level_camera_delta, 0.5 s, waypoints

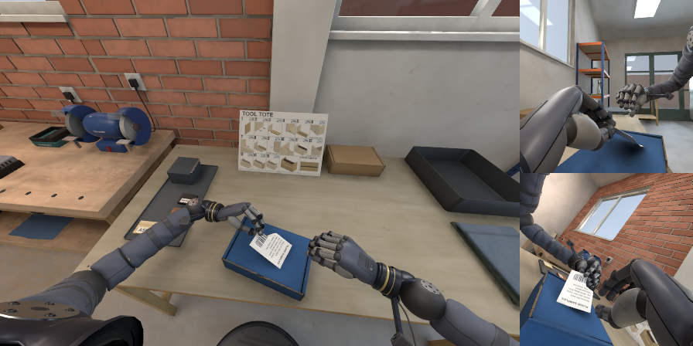R 144 475 188, -67 61 42, -52 -79 32, 13, tips 15 33 125, 21 60 125, 4 60 125, -13 60 121, -27 63 109. L -5 481 256, 73 42 -54, -64 70 -32, 0, tips 15 -43 123, 21 -52 125, 4 -52 124, -13 -48 122, -28 -50 109. Base. Head 11 43. Camera 616, 0 68 73, 100 0 0

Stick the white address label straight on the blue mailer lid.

R500500500500500500499t500500500i500500500m500500500r500501500l500500500 L506494495477484502501t502495498i499507497m500502500r500500500l500500500 B500500500
